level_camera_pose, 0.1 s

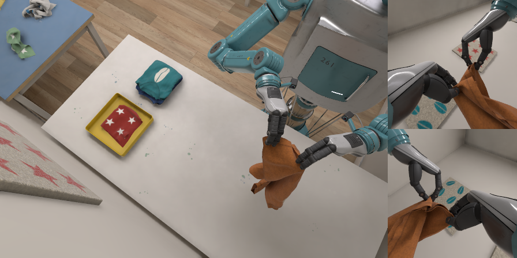R 173 634 199, -11 57 -81, 1 -82 -58, 0, tips 15 43 123, 20 55 125, 5 54 124. L 247 635 140, -73 57 -37, 58 81 10, 0, tips 17 -42 121, 21 -57 124, 4 -57 124. Base. Camera 1196, -4 94 35, 100 5 0
R543658300489557419501418442000t500500500i500500500m500500500 L562659285427557463558581510000t500500500i500500500m500500500 B500500500

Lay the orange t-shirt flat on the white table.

Rt502514494i500489496m500497499 Lt500491496i499509496m500502499
